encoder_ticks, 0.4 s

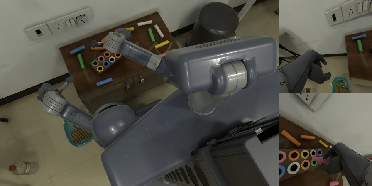R joints -30 40 -16 68 -30 -100 56, 525 2 498, -9 -21 -97, 91 -41 1, 5, tips 15 32 124, 15 61 125, 7 43 68, -10 41 61, -21 40 55. L joints 29 7 11 119 13 -89 -4, 395 382 527, 8 -15 -99, -87 -50 0, 17, tips 15 -24 124, 15 -69 125, 6 -44 74, -10 -40 66, -21 -40 59. Torso joints 222. Base. Camera -32 219 1479, 28 -17 -95, -43 -90 4
1704,2502,1868,2819,1710,909,2684,5,15,32,124,15,61,125,7,43,68,-10,41,61,-21,40,55,2381,2123,2173,3397,2193,1031,2008,17,15,-24,124,15,-69,125,6,-44,74,-10,-40,66,-21,-40,59,222,0,0,2048

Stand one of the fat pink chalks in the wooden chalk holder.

1641,2581,1765,2687,1705,951,2468,0,16,37,123,16,57,124,6,43,69,-10,41,61,-21,40,54,2381,2123,2173,3397,2194,1031,2007,17,15,-24,124,15,-69,125,6,-44,74,-10,-40,66,-21,-40,59,222,0,0,2048
